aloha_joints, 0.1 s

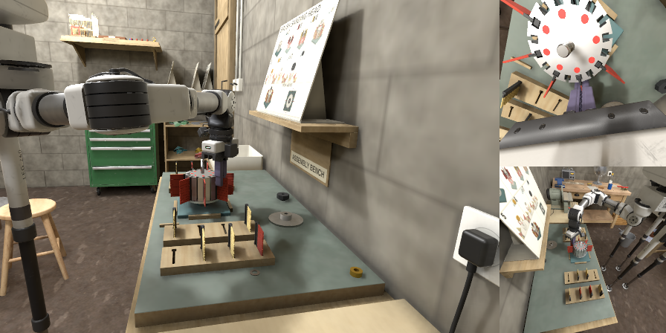R joints 48 95 -89 113 -85 89 -74, 692 68 126, 0 0 -100, 66 75 0, 2. Torso joints 616. Base. Camera 632 -762 377, 17 96 -24, 99 -16 3
[0.837, 1.663, -1.545, 1.966, -1.476, 1.557, -1.296, 0.02, 0.616, 0.000, 0.000, 0.000]

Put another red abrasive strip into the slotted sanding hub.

[0.838, 1.660, -1.548, 1.966, -1.479, 1.554, -1.296, 0.15, 0.616, 0.000, 0.000, 0.000]
